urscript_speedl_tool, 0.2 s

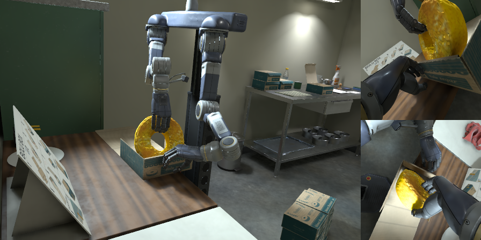R -53 361 1114, -19 85 49, 31 52 -80, 59, tips 16 8 125, 21 85 126, 4 79 125, -12 80 122, -27 79 109. L 5 489 981, -54 84 8, 83 55 -12, 25, tips 15 -27 124, 21 -67 126, 3 -67 125, -13 -68 121, -27 -70 109. Base. Camera 1358, 2 29 96, 100 -8 0

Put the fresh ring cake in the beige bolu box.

speedl(in_tool([-0.011, -0.024, 0.097, -0.33, -0.01, 0.00]), a=5) # right
rq_move(137) # right
set_thumb([0.000, 0.000, 0.000]) # right
set_index([0.000, 0.000, 0.000]) # right
set_middle([0.000, 0.000, 0.000]) # right
set_ring([0.000, 0.000, 0.000]) # right
set_little([0.000, 0.000, 0.000]) # right
speedl(in_tool([0.000, 0.000, 0.000, 0.00, 0.00, 0.00]), a=5) # left
rq_move(188) # left
set_thumb([0.000, 0.000, 0.000]) # left
set_index([0.000, 0.000, 0.000]) # left
set_middle([0.000, 0.000, 0.000]) # left
set_ring([0.000, 0.000, 0.000]) # left
set_little([0.000, 0.000, 0.000]) # left
set_base([0.000, 0.000, 0.00])
